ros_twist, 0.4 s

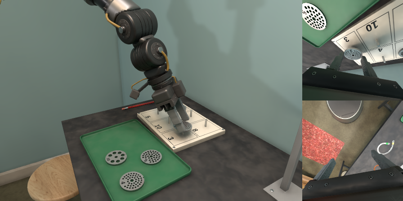R 487 3 219, 0 0 -100, 0 100 0, 110. L 497 566 56, 46 0 -89, 0 100 0, 53. Camera 569 62 356, -28 86 -42, 95 30 -3

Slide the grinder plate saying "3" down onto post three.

right_twist: {linear: {x: 0.000, y: 0.000, z: 0.000}, angular: {x: 0.00, y: 0.00, z: 0.00}}
right_gripper: {position: 0.110}
left_twist: {linear: {x: 0.002, y: 0.001, z: -0.011}, angular: {x: 0.00, y: 0.00, z: 0.00}}
left_gripper: {position: 0.043}
